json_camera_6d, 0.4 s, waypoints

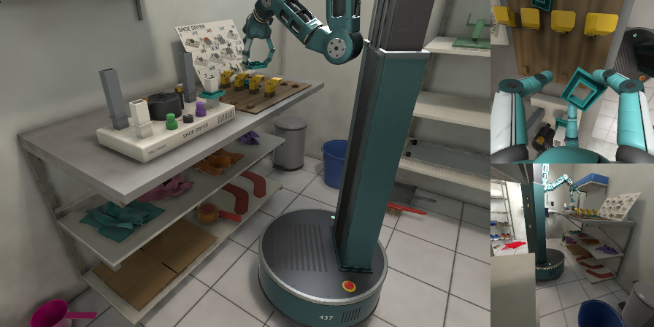R 30 -383 1103, -11 73 68, 48 64 -60, 73, tips 0 -43 152, 39 23 153, -41 24 153. Base. Camera 1199, -2 -86 -50
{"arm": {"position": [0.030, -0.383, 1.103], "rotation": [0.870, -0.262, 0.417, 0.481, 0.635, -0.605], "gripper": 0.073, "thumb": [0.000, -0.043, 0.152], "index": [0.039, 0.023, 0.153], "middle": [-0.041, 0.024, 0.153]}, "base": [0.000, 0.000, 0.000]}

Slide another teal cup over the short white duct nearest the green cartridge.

{"arm": {"position": [-0.055, -0.347, 1.012], "rotation": [0.810, -0.287, 0.512, 0.565, 0.615, -0.550], "gripper": 0.058, "thumb": [0.000, -0.043, 0.153], "index": [0.027, 0.016, 0.150], "middle": [-0.027, 0.016, 0.150]}, "base": [0.000, 0.000, 0.000]}
